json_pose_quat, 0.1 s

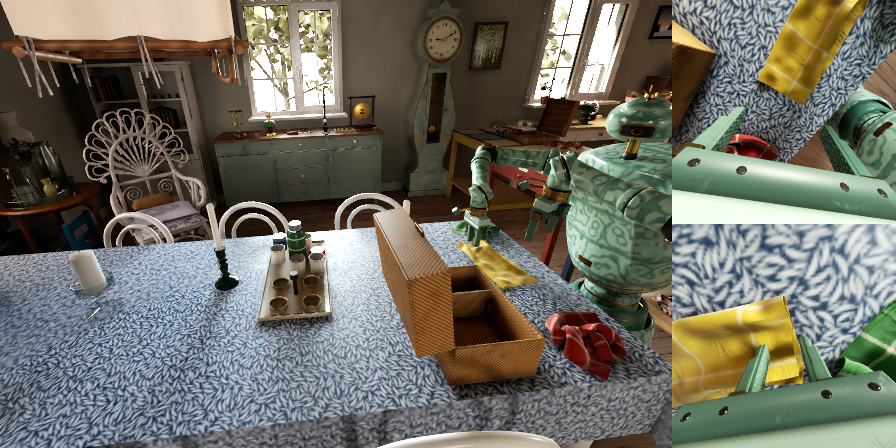R 515 -167 25, 0 4 -100, 5 -100 -4, 40. L 468 110 205, 4 -8 -100, -90 -43 0, 100. Base. Camera 1157 922 683, -6 -90 -44, -100 9 -3
{"right": {"position": [0.515, -0.167, 0.025], "rotation": [0.022, -0.999, -0.026, 0.000], "gripper": 0.040}, "left": {"position": [0.468, 0.110, 0.205], "rotation": [0.022, 0.845, -0.532, 0.040], "gripper": 0.100}, "base": [0.000, 0.000, 0.000]}

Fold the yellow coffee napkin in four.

{"right": {"position": [0.514, -0.167, 0.021]}}
